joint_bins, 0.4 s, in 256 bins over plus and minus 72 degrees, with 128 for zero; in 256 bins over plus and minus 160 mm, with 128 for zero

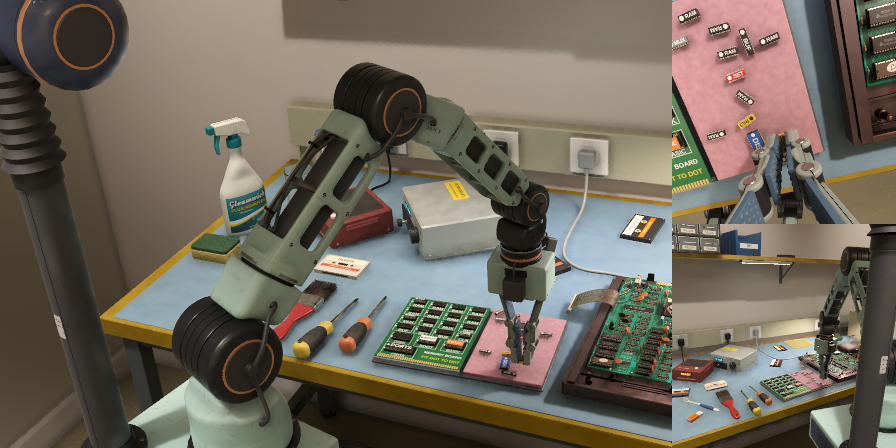R joints 15 43 2 96 -2 42 -25, 545 -119 874, 0 0 -100, 24 -97 0, 7. Torso joints 377. Base. Camera -585 -769 1815, 65 60 -46, 63 -77 -10

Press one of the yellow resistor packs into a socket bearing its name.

115 127 113 128 142 131 180 1 128 128 128 128
